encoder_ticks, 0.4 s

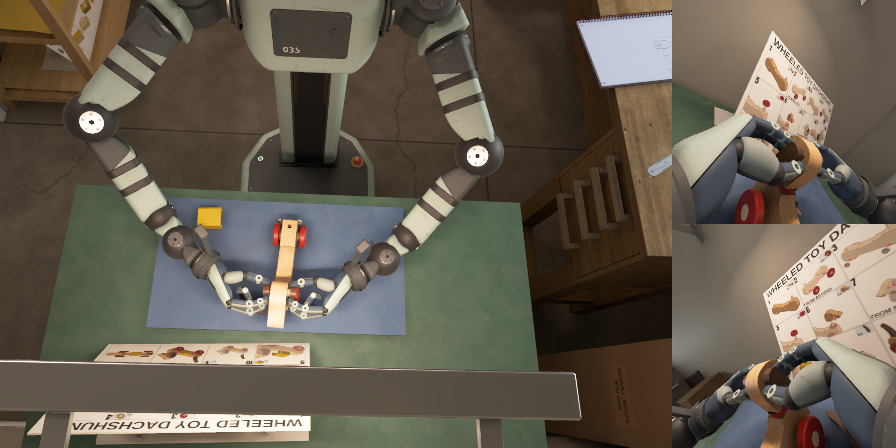R joints 73 42 58 81 -42 -12 -10, 576 -78 123, 1 100 -6, 100 -1 4, 19, tips 13 22 104, 19 53 105, 6 54 104, -8 36 47. L joints 69 28 64 73 -39 -12 -8, 580 -21 122, -9 -100 2, -100 9 0, 20, tips 13 -22 105, 19 -53 105, 5 -55 105, -8 -36 46. Torso joints 790. Base. Camera 752 6 1065, -32 6 -95, -1 100 6
2881,2528,2707,2972,1572,1913,1930,19,13,22,104,19,53,105,6,54,104,-8,36,47,2831,2371,2780,2873,1608,1907,1962,20,13,-22,105,19,-53,105,5,-55,105,-8,-36,46,790,0,0,2048

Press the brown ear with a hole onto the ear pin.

2883,2528,2706,2973,1572,1909,1930,4,16,51,93,18,41,101,5,40,98,-8,36,47,2829,2369,2779,2874,1608,1908,1962,6,14,-22,105,19,-52,105,5,-54,105,-8,-36,46,790,0,0,2048
